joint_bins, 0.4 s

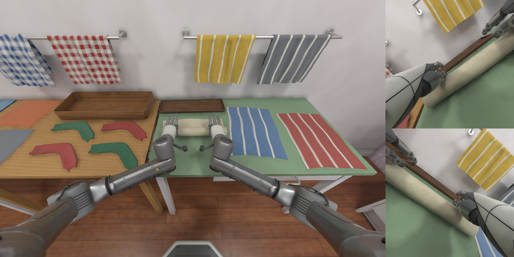R joints 27 28 -54 99 -19 -65 73, 671 -110 808, 40 0 -92, 92 -1 40, 39, tips 31 105 101, 29 155 105, 5 166 110, -19 157 105. L joints 30 29 -58 99 -18 -65 77, 671 102 807, 41 0 -91, -91 0 -41, 40, tips 30 -104 102, 29 -155 105, 4 -166 110, -19 -157 105. Torso joints 727. Base. Head 0 46. Camera 136 0 1427, 70 0 -72, 0 -100 0

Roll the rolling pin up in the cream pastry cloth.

128 127 128 126 128 130 128 97 128 128 128 128 128 128 128 128 128 128 128 128 128 127 128 125 128 130 129 98 128 128 128 128 128 128 128 128 128 128 128 128 128 128 128 128 128 128
